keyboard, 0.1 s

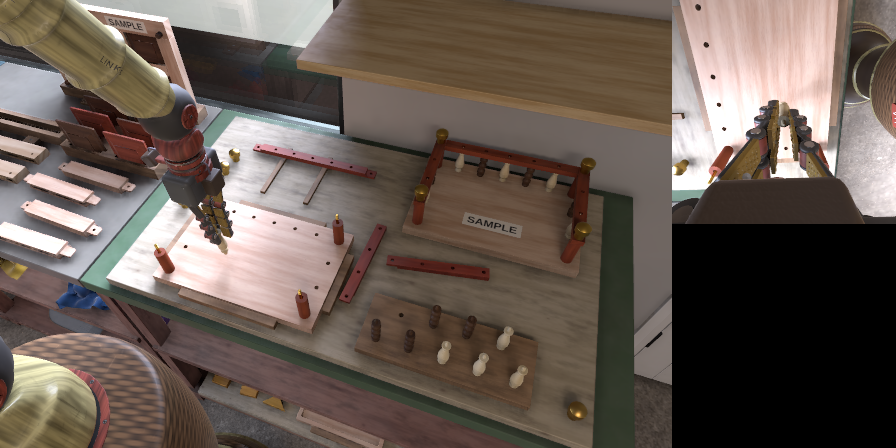R -258 685 549, 2 100 0, -36 0 -93, 11. Camera 1623, -4 77 63, 100 5 0

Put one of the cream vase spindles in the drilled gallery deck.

> a21 w8 x11
